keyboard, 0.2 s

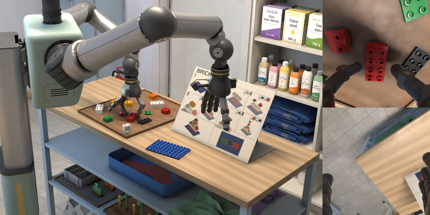R 192 692 1535, 0 100 0, -28 0 96, 126, tips 0 -75 145, 23 74 147, 0 74 147, -23 74 147. L -129 932 2109, 1 100 0, 94 -1 -34, 42, tips 0 31 145, 23 -102 129, 0 -29 147, -23 -102 129. Base. Camera 1835, 0 39 92, 100 -1 0

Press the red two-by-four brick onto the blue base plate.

L> f5 x14 thumb 0 -6 0 middle 0 7 0
